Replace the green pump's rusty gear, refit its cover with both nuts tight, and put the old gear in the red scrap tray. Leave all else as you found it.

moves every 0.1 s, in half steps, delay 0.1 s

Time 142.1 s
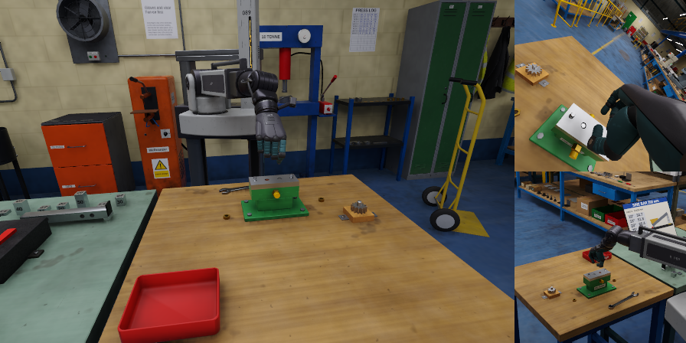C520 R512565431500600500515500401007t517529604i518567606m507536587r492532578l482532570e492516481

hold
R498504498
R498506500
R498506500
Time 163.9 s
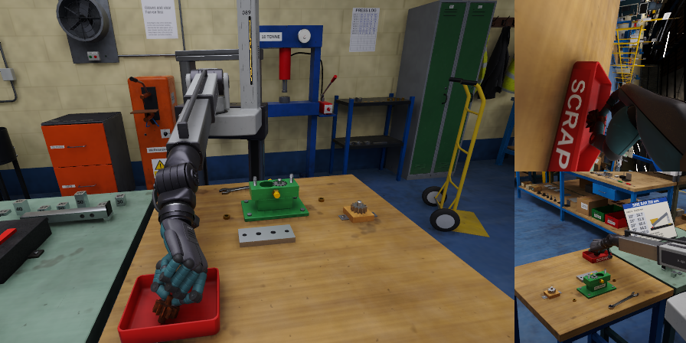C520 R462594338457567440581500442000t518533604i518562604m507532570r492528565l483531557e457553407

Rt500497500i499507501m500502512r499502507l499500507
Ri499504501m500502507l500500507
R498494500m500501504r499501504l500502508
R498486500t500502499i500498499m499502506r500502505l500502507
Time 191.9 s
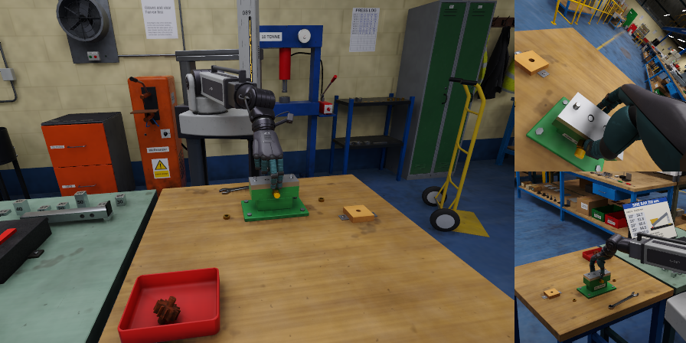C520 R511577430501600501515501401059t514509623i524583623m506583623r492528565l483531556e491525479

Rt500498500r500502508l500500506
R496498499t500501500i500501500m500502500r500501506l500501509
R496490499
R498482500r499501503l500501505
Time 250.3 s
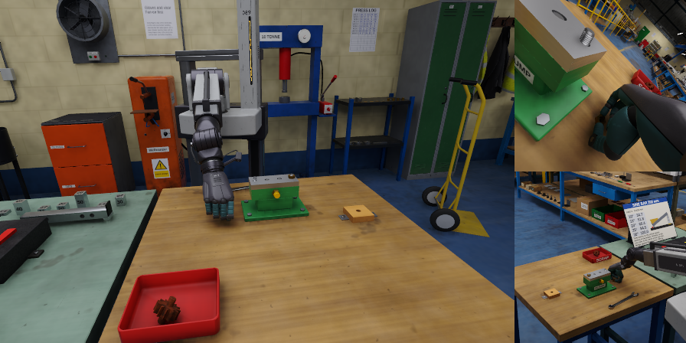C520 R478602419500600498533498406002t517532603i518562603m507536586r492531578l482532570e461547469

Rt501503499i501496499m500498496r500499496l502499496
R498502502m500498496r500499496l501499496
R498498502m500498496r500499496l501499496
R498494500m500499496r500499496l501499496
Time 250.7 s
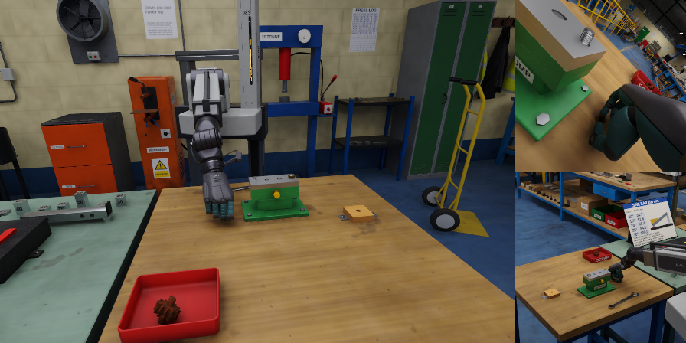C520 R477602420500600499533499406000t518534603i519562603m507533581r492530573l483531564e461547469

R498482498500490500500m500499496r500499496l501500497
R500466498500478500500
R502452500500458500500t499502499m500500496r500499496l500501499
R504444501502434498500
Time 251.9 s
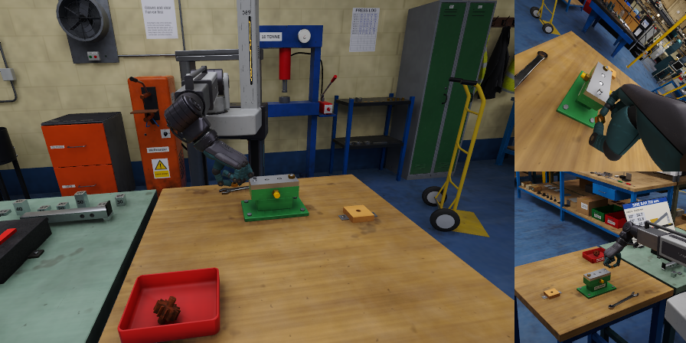C520 R486577423500600499599500514000t517534604i519562604m507532573r492529566l483531558e458525439

R541474517502414500500
R549478521502414500500
R543486520502430500500
R531496515504454501500
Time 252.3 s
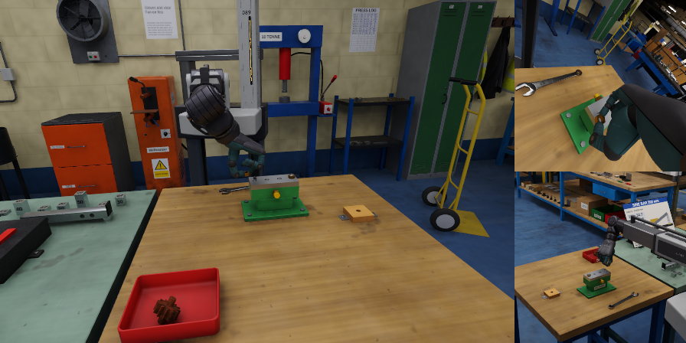C520 R496572427500600499572501570000t517534604i519562604m507532573r492529566l483531558e475521430

R517504508502476500500
R505506503502488500500
R502506500502494500500
R500504500
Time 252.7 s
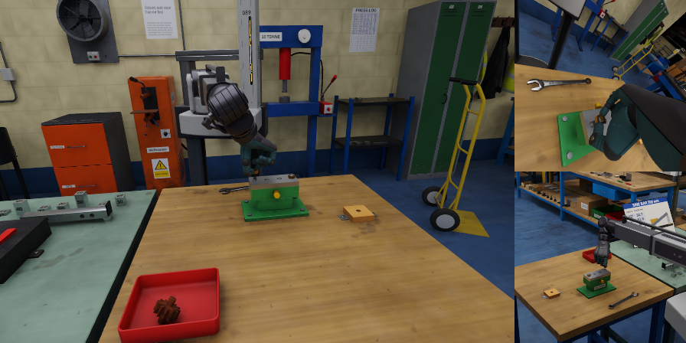C520 R499573429500600500559500581000t517534604i519562604m507532573r492529566l483531558e480523429

R498504500500498500500
hold
R498502500
hold
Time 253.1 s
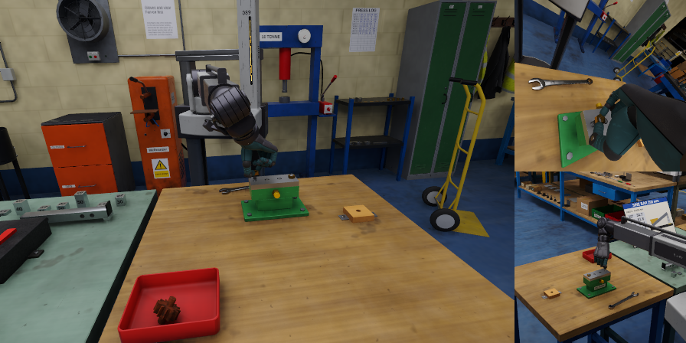C520 R499573429500600500558500582000t517534604i519562604m507532573r492529566l483531558e480523429

hold
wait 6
R498502500
R497506497
R497510497
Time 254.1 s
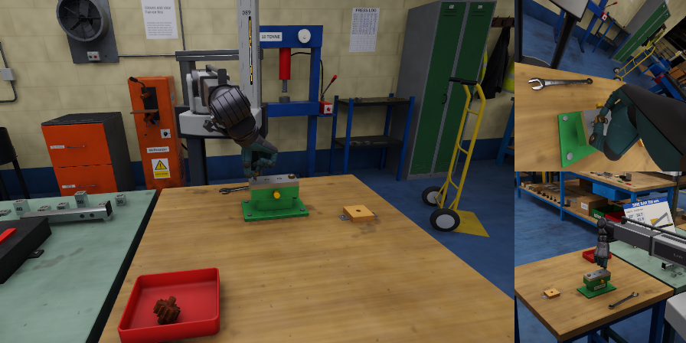C520 R499574429500600500558500582000t517534604i519562604m507532573r492529566l483531558e480524428

R497512497
R497512497
R496510499500502500500
R498504500500508500500
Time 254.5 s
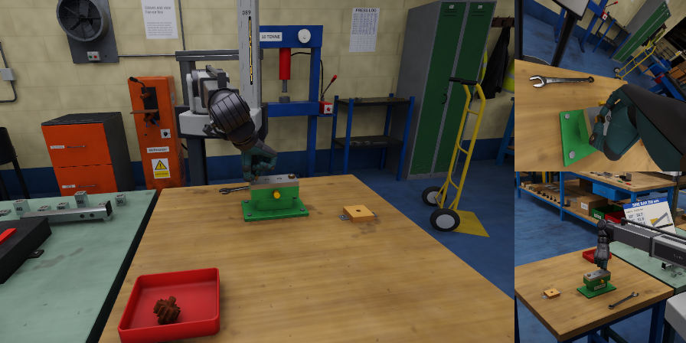C520 R499577428500600500558500581000t517534604i519562604m507532573r492529566l483531558e480526428

R498500500500518498500
R498500500500538498500
R498502498500558500500
R497502497498580502500t501502499i500496499r500501498l500500501
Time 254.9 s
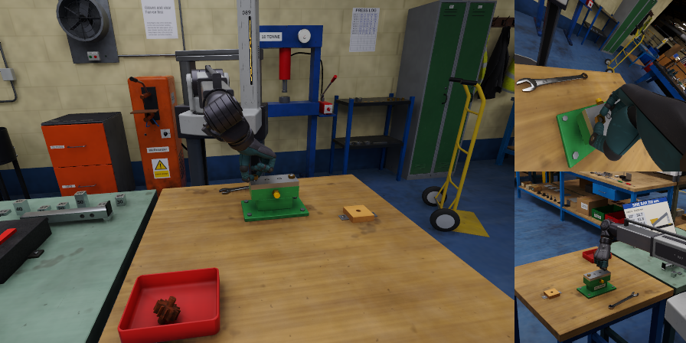C520 R499577428500600501578500563000t517534604i519562604m507532573r492529566l483531558e474526432

R496502499498598500500
R496500499498610500500
R494500499498610500500
R494502501498610500500
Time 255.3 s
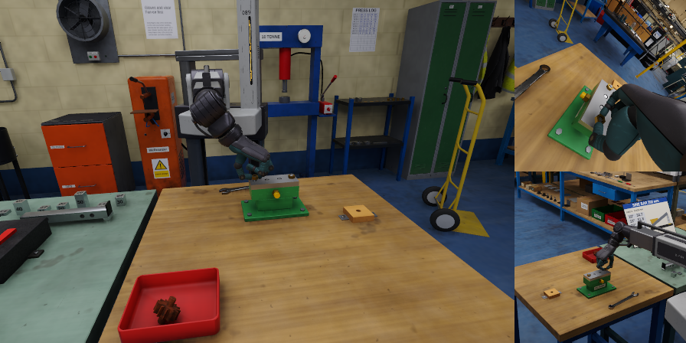C520 R498577428499600501600501491000t518534604i518561604m507532573r492529565l483531558e466526451

R496502501498610500500
R496502501498610500500
R496502501498610502500
R496500501498608502500
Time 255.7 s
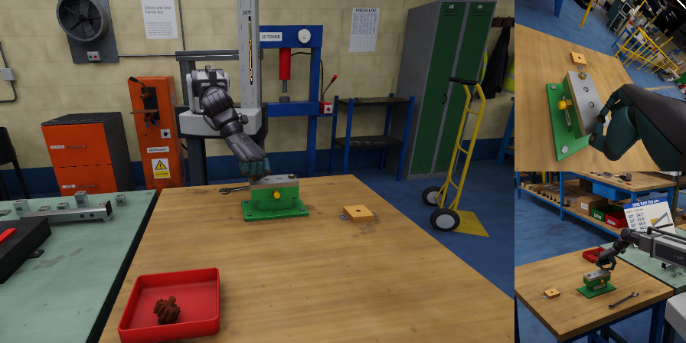C520 R498577429500600501562501422000t518534604i518561604m507532573r492529565l483531558e471526472

R497500503498610502500
R498500502498610502500
R498500502497610503500
R498500502497610503500
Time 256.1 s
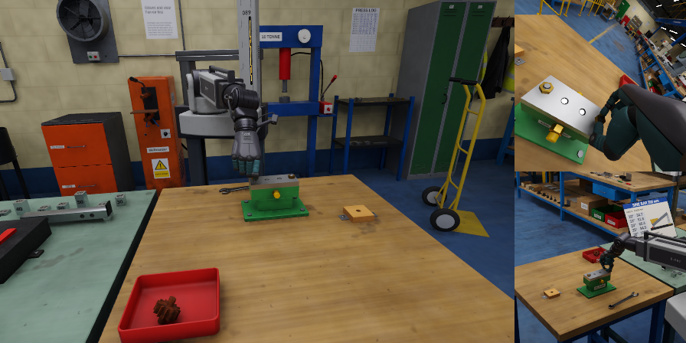C520 R497577429501600501486501401000t518534604i518562604m507532573r492530565l483531558e487525480

R498500500497610503500
R500500500500610502500
R500500500500610502500
R500500500502612502500
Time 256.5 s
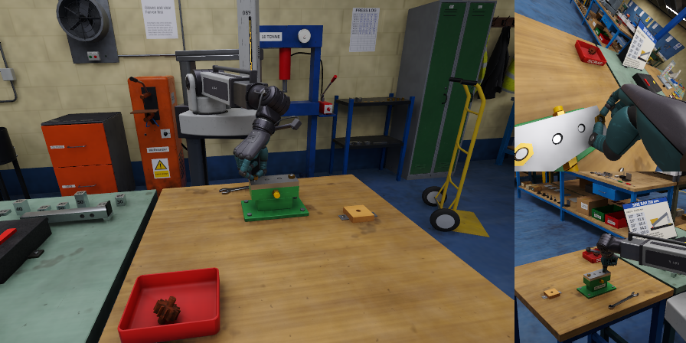C520 R498577430502600499418501442000t518534604i518561604m507532573r492530565l483531558e505526471

R500500498502610502500
R500500498502610502500
R500500498502602502500
R498500498504566501500
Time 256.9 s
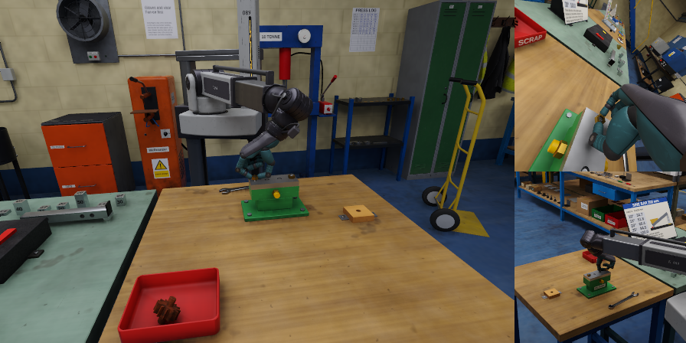C520 R499577430500600499402501518000t518534604i518561604m507532573r492530565l483531558e514526451

R498500498504524501500
hold
hold
Ri500497499
R496500499500498500500t500501500i500499500r500500499
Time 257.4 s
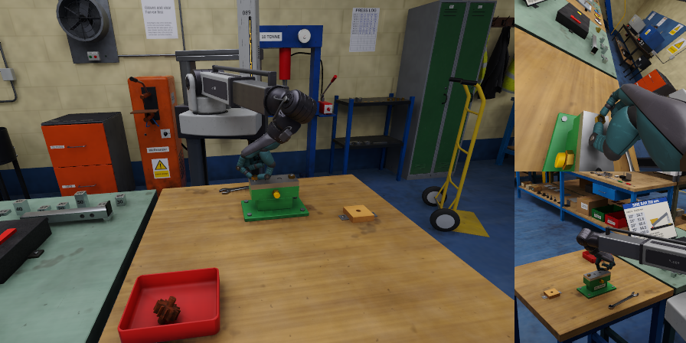C520 R499577430500600500404500528000t518534604i518562604m507532573r492530565l483531558e514526448

R496500499500492500500t500499500i500501500r500499500l501500500
R496500499500480500500r499500500l499500500
R496500499500444498500t500499500i500501500r500500499l499500500
R496500499500410498500t500499500i500501500r500501500l501500500
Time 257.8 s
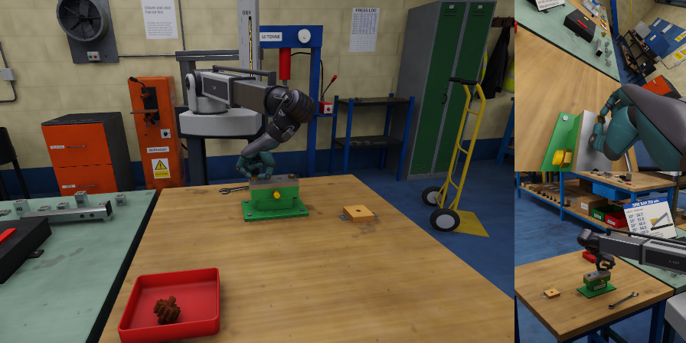C520 R498577430500600500400500508000t518532604i518563605m507532573r492529566l482531558e513526453

R496500499500394500500t500497500i499503500l501500500
R495500497500390500500t500497500
R495500497500388500500
R497498497498388500500m500500502r500500501l500500502
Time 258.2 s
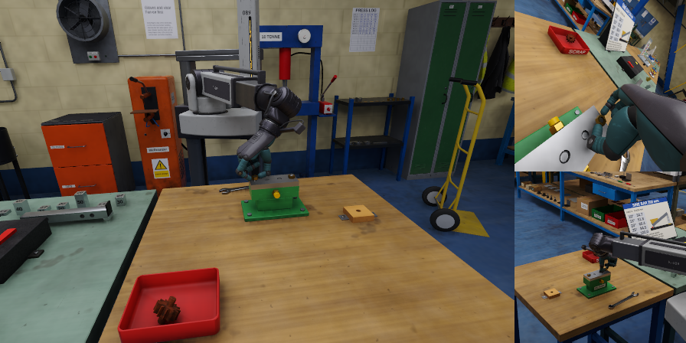C520 R498577429500600501426501433005t518529604i518566605m507532573r492530566l482531558e503526472

R498500498498390498500t500501500m500502507r500500505l500500505
R498500498498390498500m500502509r499500507l500500504
R498500498498392498500m500502508r499502505l500501507
R498500498498392498500m499502507r499501507l500502508
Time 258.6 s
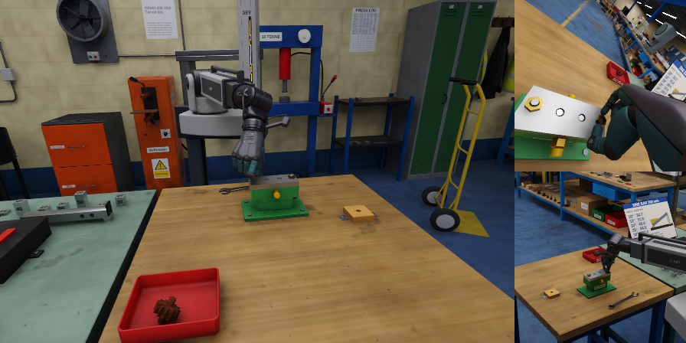C520 R498577429499600501497501400005t518530604i518566605m507534581r492530572l482531563e485526480

R497500495500394498500m500501503
R499500496501394496500i500499500m500501503l500501504
R501498496501392496500m500501502r500500501
R501498496501390496500
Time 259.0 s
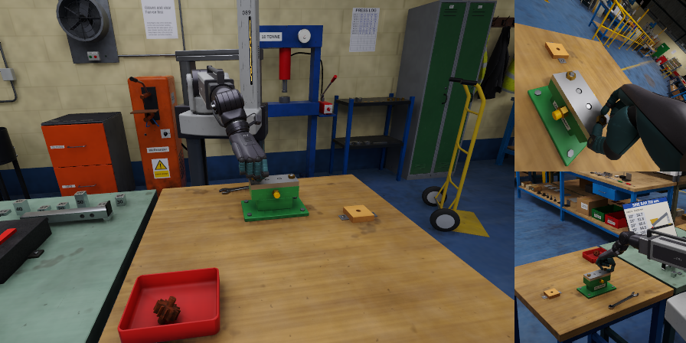C520 R498577429499600500569501427005t518530604i518566605m507535586r491531578l482532570e471526471

R501498496501388496500
R501500496501386496500t499500499
R500500498503388497500
R500498498502390498500
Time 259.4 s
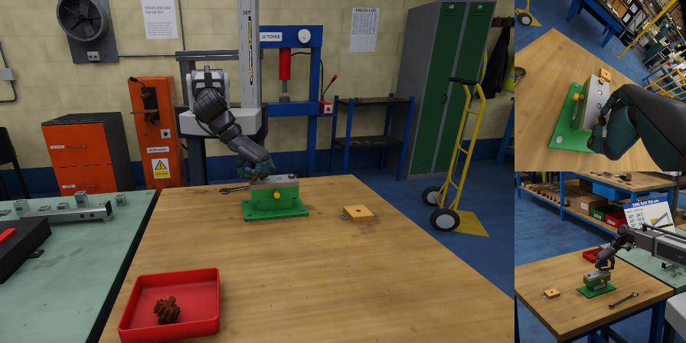C520 R499577429499600499600501502006t518530604i518565605m506536586r491531578l482532570e467526450

R500498498502390498500
R500498500504392499500
R500498500504424499500
hold
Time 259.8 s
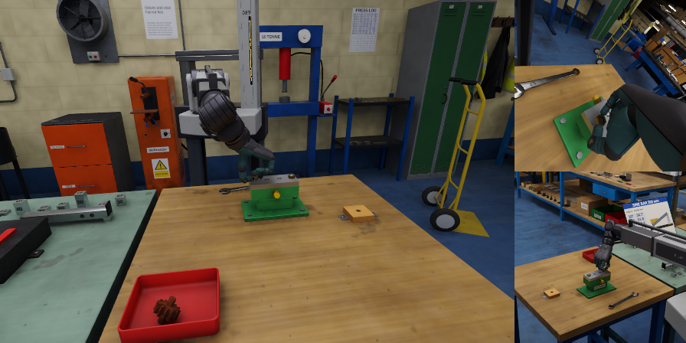C520 R499577429500600499574500567006t517530604i518565605m506536586r491531578l482532570e475526432

R498498500502494500500
hold
Rt500501500i500499500
Rt500504500i500496499l501500501
Rt500505500i501495499
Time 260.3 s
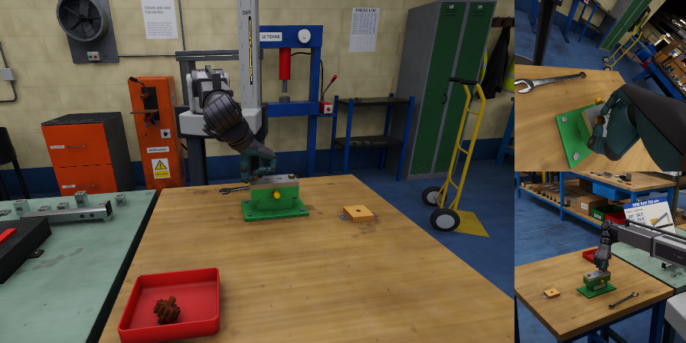C520 R499577429500600500572500569005t517530604i518565605m506536586r491531578l482532570e476526431

R496498499t500499500i501495499
R496498499500502500500i500496499
Rt501500499i500499499
R496498499500502500500t501504498i501497498m500500498r500500497l500500499
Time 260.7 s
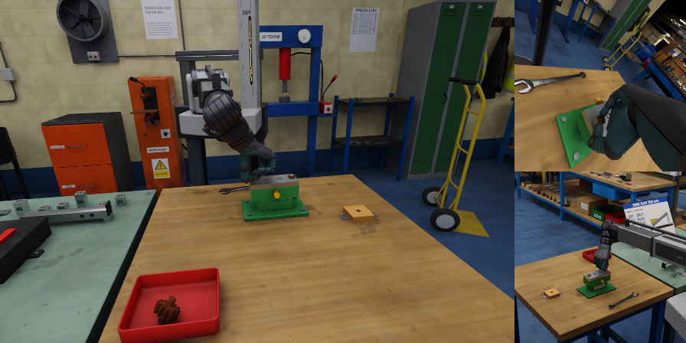C520 R499577429500600500573500568003t517530604i518561604m506536586r491531578l482532570e476526432

R496498499500506500500t501507498i501495497m500498496r500499496l501499496
R498500500500514500500i501494497m500498496r500499496l502499496
R498500500500546500500t500506498i501493497m500498496r500499496l502500496
R497500497500584500500m500498496r500499496l502500496
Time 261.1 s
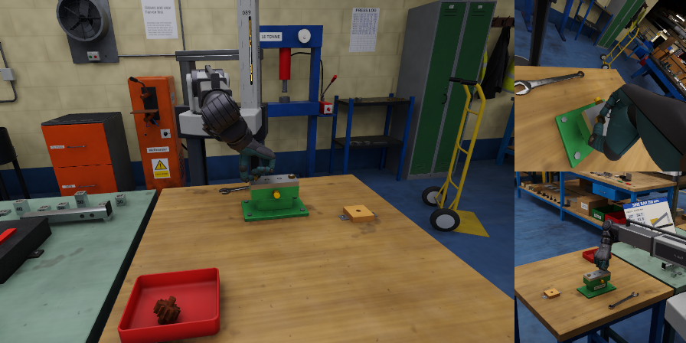C520 R499577428500600500579500561000t518533604i519560604m507534582r491530575l483531566e473526435

R496500499498604500500m500499496r500499496l501499496
R496500499498612500500m500499496r500499496l501499496
R496500499498612500500m500499496r500499496l500499496
R496500499498612500500m500499496r500499496
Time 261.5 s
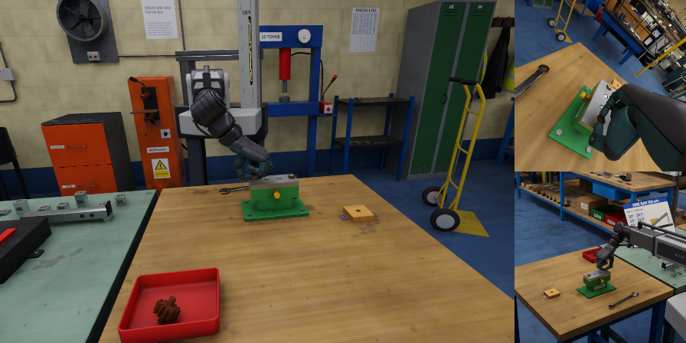C520 R498577428499600501599501489000t518533604i519561604m507533578r492529571l484530561e466526455

R496502499498612500500m500499496r500499496l500500498
R496502501498612500500m500499496r500500496
R498500502498608502500
R498500502498606502500m500500497r500500497l500501499
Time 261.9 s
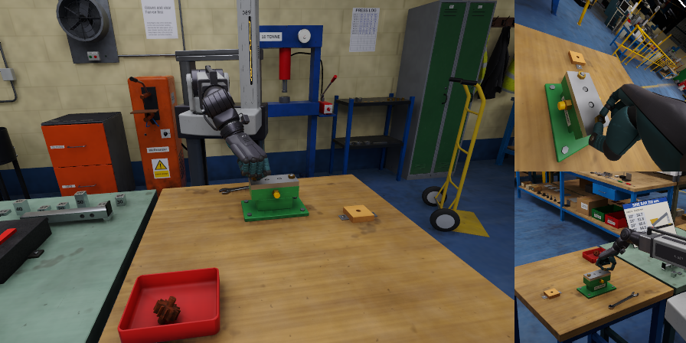C520 R498577429500600502560501420000t518534604i519561604m507531573r492528567l483530558e473525474

R498500502498608502500
R498500500498608502500
R498500500497610503500m500501499r500500497
R498500500497610503500
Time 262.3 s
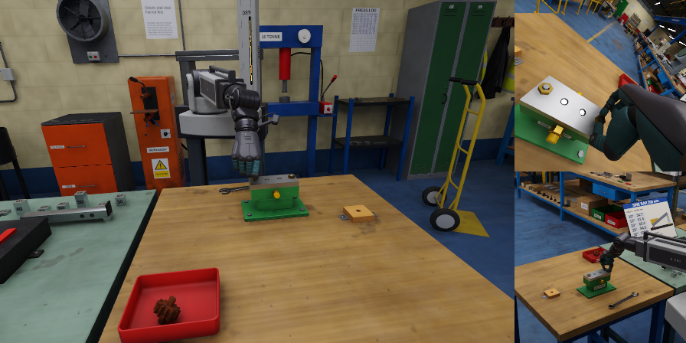C520 R498577429501600501484501401000t518534604i519561604m507532570r492528565l483531557e490526479

R498500500497610503500
R498500500500612502500
R498500500502614502500
R498500498502614502500
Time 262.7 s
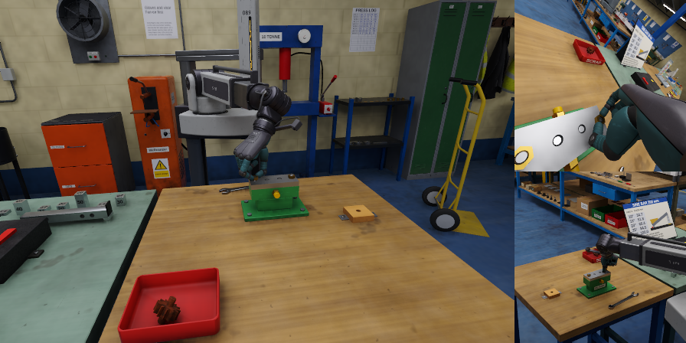C520 R498577430501600500417501445000t518533604i519561605m507532570r492528564l483531556e507526468

R498500498502612502500
R498500498502610502500
R498498498502578502500
R498498498502534500500
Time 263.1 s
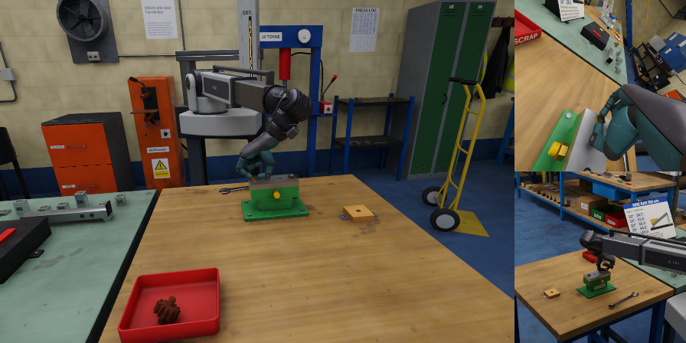C520 R498577430500600499402500521000t517533604i518561605m507532570r492528564l483531556e514526449

hold
R496500499
Rt501505497
Rt500502499i500497499r500500499
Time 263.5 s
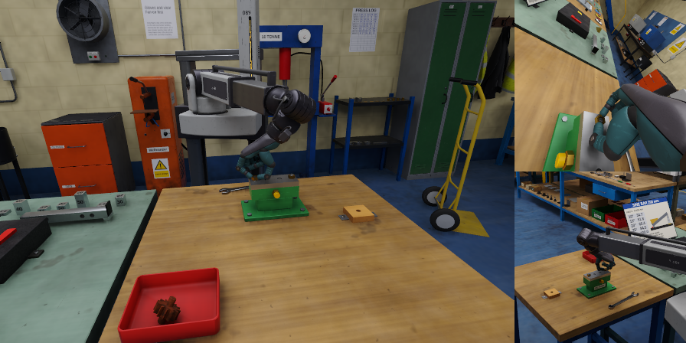C520 R498577430500600500404500528000t517533604i518561605m507532570r492528564l483531556e513526448

Rt499500500i500501500r500500501
R496498499500494500500t500499500r499500500
R496498499500486500500t500499500i500501500r500500499
R496500499500456500500t500499500i500501500r500500499
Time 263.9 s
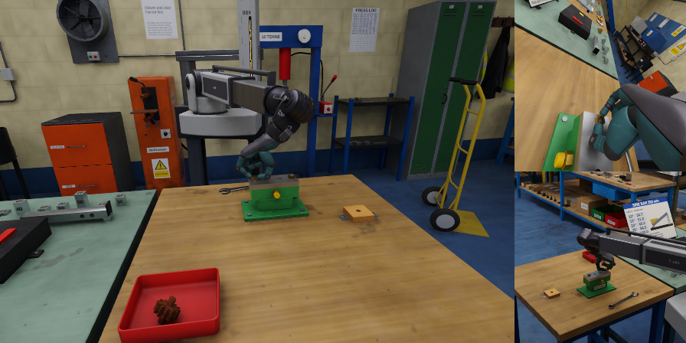C520 R498577430500600500403500523000t517532605i518562605m507532570r492528565l483531557e513526449

R494500499502418500500t500498500i500502500
R494500499502396500500t500496500i500503500
R496500499500390500500
R496500499498388500500t499498499
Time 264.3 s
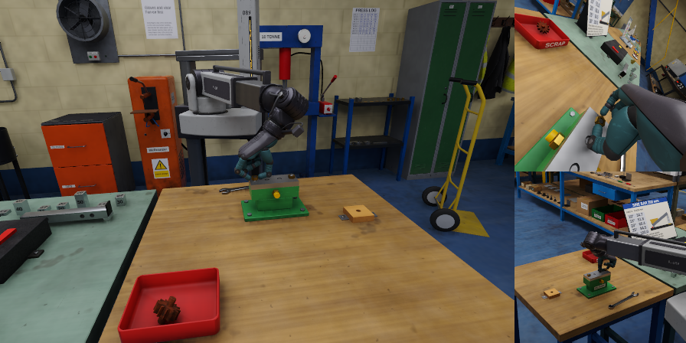C520 R498577429500600501410500456005t518528605i518565605m507532570r492528565l483531557e508526466

R497500497498388498500m500500502r500500501l500500501
R497500497500388498500t500502499m500501508r500500503l500500506
R498500498498388498500m500502509r499502507l500500505
R498500498498390498500m500502509r500501507l500501509
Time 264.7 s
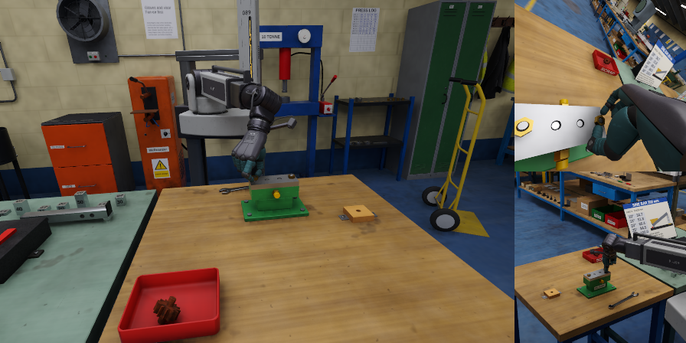C520 R498577429500600501471501404005t517529604i518565605m507533576r492529569l483531560e491526479

R498500498498390498500m500503508r500501504l500500504
R499500496498394498500m499502507r500501503
R499498496498394498500r500501503l500500505
R499498496500392498500
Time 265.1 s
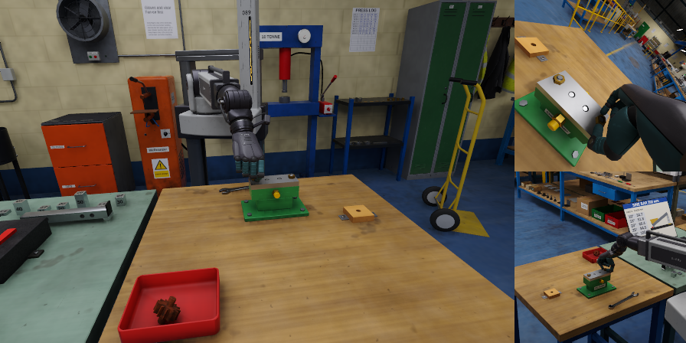C520 R498577429499600500549501413006t517530604i518565605m506536585r492530574l482531566e474526475

R501500496501392496500m500500502r499501503l500501502
R501500496501388496500r499501502l500501502
R500500498503386497500l500501502
R502498498503388497500
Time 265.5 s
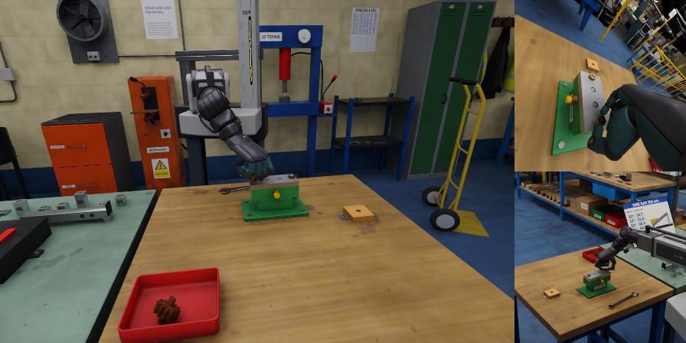C520 R498577429499600500597501475006t517530604i518565605m506536587r491531578l482532569e466526457

R500498498502388498500
R500500498502388498500
R500500500502390498500
R500498500504414499500
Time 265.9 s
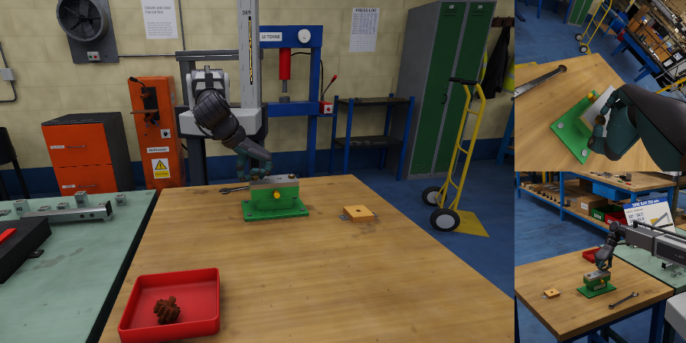C520 R499577429500600499584501554006t517530604i518565605m506536587r491532578l482532570e472526436

R500498500504458499500
R498498500502488500500
hold
hold
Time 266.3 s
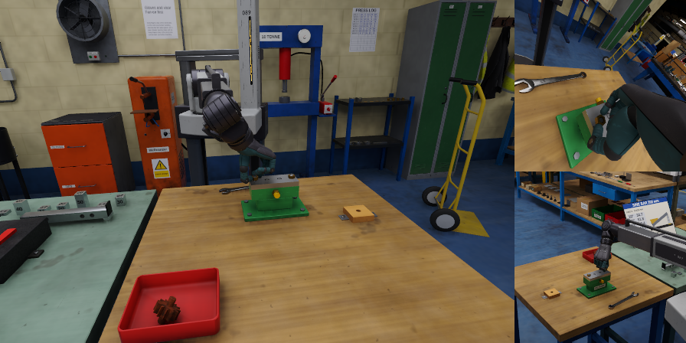C520 R499577429500600500572500569006t517530604i518565605m506536587r491532578l482532570e476526431

Rt500503500i500497499
Rt500505500i500495499
R498500500500502500500
Rt500498500i500496499
R498500500500502500500t500499499i500499499
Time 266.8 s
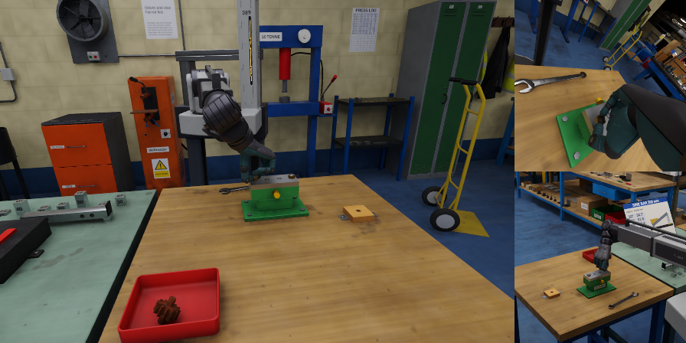C520 R499577429500600500573500569002t517532604i518562604m506536587r491532578l482532570e476526432

R498500500500504500500t501502498i501497498m500500498r500499498l501500499
R498500498500508500500t501506498i501495498m500498496r500499496l501499497
R498500498500518498500t501506498i501495498m500498496l502499496
R496500499500552500500t500506498i501494498m500498496r500499496l502500496
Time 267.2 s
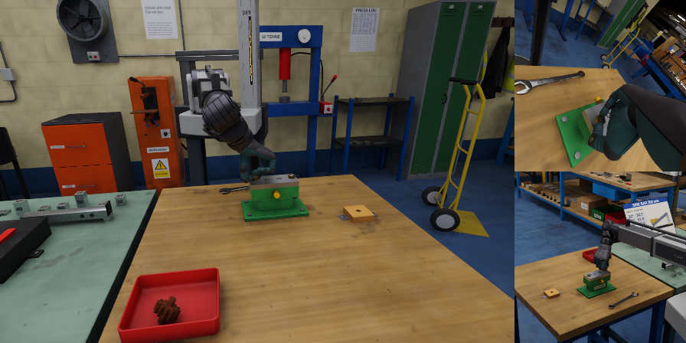C520 R499577428500600500578500563000t518533604i519561604m506534584r491531576l482531567e474526433

R496500499500590500500t500507497i501494497m500498496r500499496l502500496
R496500499498608500500m501499496r500499496l501499496
R496500499498610500500m501499496r500499496l501499496
R496500499498610500500i501493497m500499496r500499496l500500496
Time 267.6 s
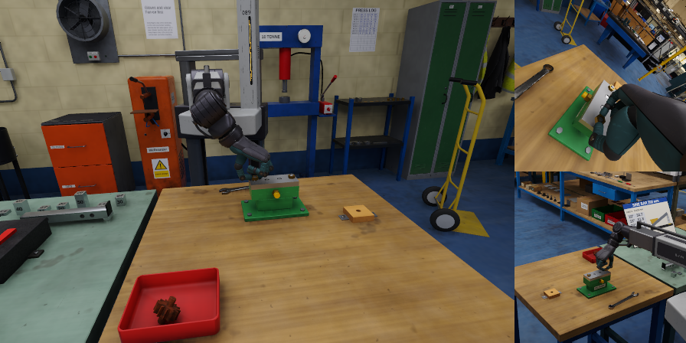C520 R498577428499600500600501496000t518533604i519561604m507533579r491529572l484530561e466526450

R496500499498612500500m500499496r500499496
R496502501498612500500m500499496r500499496
R498502502498612500500m500499496r500500496l500501498
R498500502498610502500i501493496m500500497r500500496
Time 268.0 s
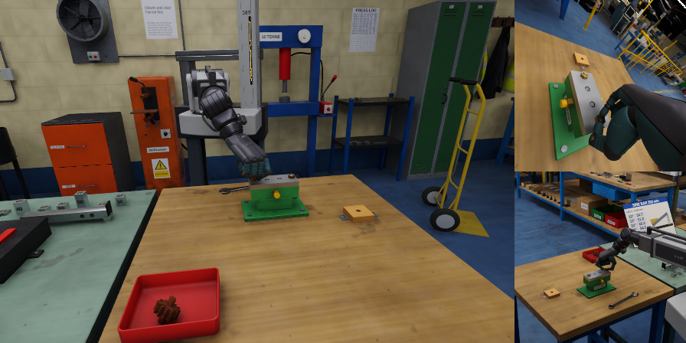C520 R498577429500600501564501424000t518534604i519561605m507531574r491528568l483531558e470526471

R498500500498606502500
R498500500498608502500m500501498r500500496
R498500500498610502500
R498500500497612503500
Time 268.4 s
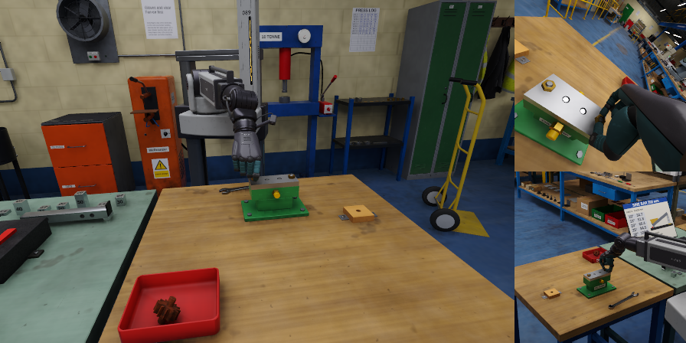C520 R498577429501600501491501400000t518534604i518561604m507532571r492529565l483531556e486526480

R498500500497612503500
R498500500500610502500
R498500500500612502500
R498500498502612502500
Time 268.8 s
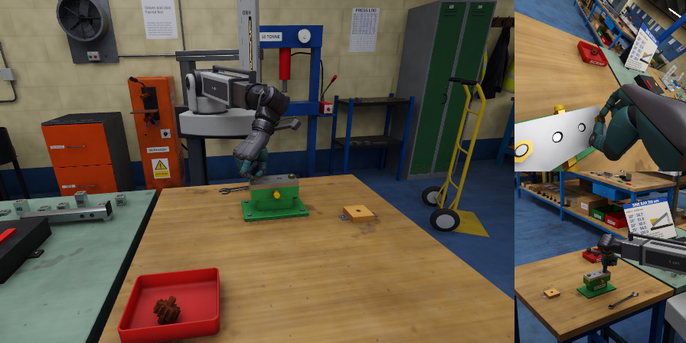C520 R498577430502600500420501440000t518534604i518561604m507532571r492529564l483531556e504526472

R498500498502612502500
R498500498502610502500
R498500498502606502500
R498498498503570503500
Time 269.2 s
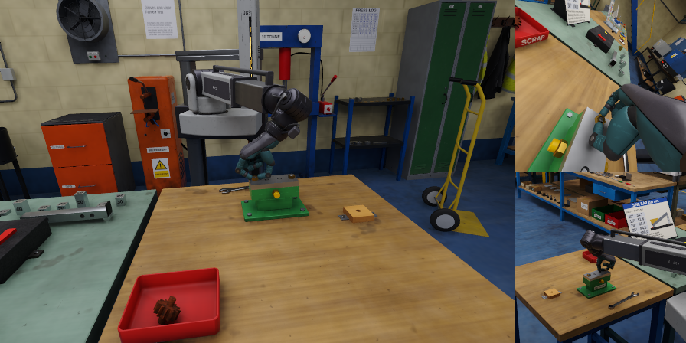C520 R498577430501600499401501516000t517534604i518561604m507532571r492529564l483531556e513526452

R496498499504528501500
hold
hold
Rt500505497i501495497m500500499
R496498499500498500500t500502499i500498499r500500499
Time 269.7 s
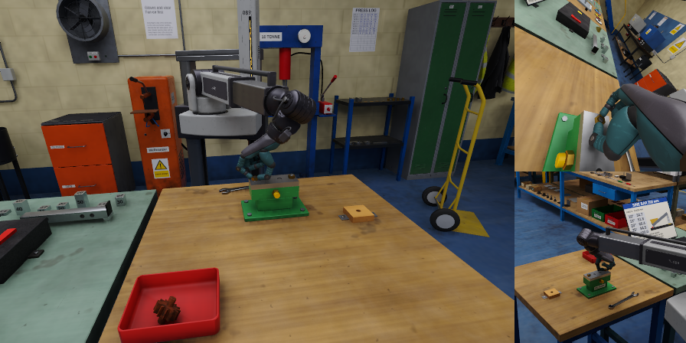C520 R498577430500600500404500528000t518533604i518561604m507532571r492529564l483531556e513526448

R496498499500492500500t500499500i500501500m500500501r500500499l499500500
R496496499500480500500m500500501r499500500l500500499
R494498499500444500500t500499500i500501500r499500500l501500500
R494500499502408500500t500499499i500501500r501500500l501500500
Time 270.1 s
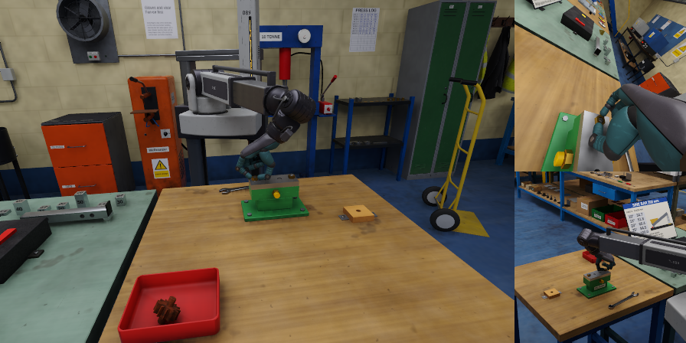C520 R498577430501600500401501516000t518532605i518562605m507532571r491528565l482531556e513526453

R494498499502392500500t500497500i499503500m500500501r500500501l500500501
R494498499500390500500t499497500
R496500499498388500500t499498499l500500501
R497500497498390500500t499499499
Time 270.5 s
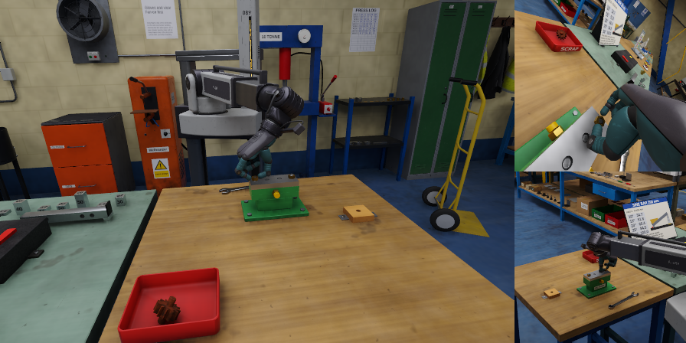C520 R498577429500600501419501441005t518529605i518565605m507532572r491528566l483531556e503526472

R497500497498390500500t500501499m500501506r500500503l500500505
R498500498500388498500m500502509r500501506l500500509
R498500498500390498500m500501508l500499508
R499500496498392498500t500501500m500500506l500501506
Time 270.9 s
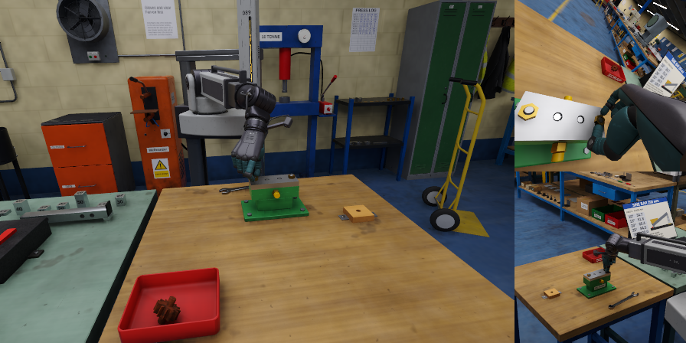C520 R498577429499600502487502401005t517529604i518565605m507533579r491529571l482531562e485525479

R497500495498394498500m499501505r500501503l500502504
R499500496500392498500r500501503l500502504
R501500496501392496500r500501503
R501500496501390496500m500501502r500501503
